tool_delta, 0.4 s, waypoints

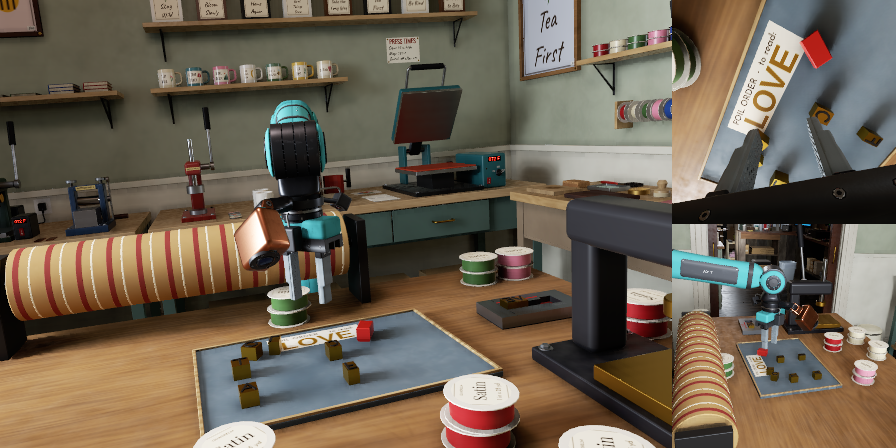R -61 248 809, 1 100 0, 83 -1 -56, 47. Base. Camera 346, -1 17 99, 100 8 0

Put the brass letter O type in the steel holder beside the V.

R431438520500500475500 B500500500
